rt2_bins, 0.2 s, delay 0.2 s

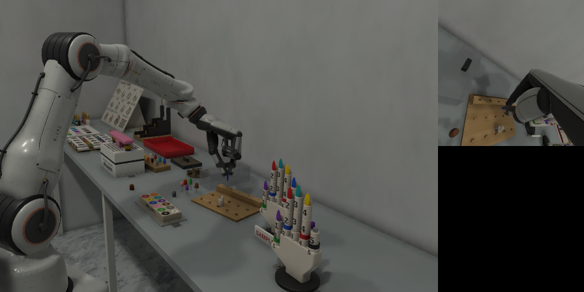R 692 -115 110, -12 -23 -96, 70 -71 8, 0, tips 22 57 177, 23 76 178, 9 64 89, -14 61 79, -31 59 72. Base. Camera -328 -705 508, 82 50 -26, 53 -85 2

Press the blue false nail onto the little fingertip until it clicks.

0 114 126 129 128 129 93 255 128 128 128 128 128 128 128 128 128 128 128 128 128 128 128 128 128 128
